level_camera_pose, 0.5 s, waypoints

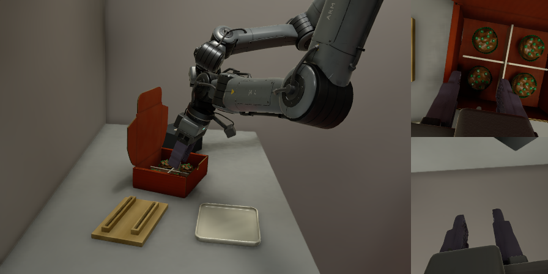R 4 281 1388, -9 62 78, -98 6 -16, 34. L -45 391 1031, -35 93 10, 33 3 94, 48. Base. Camera 475, 2 30 95, 100 -6 0
R501570597491562578402506484034 L489598508465593510533503594048 B500500500

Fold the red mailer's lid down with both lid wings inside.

L485577500445583491553544573039
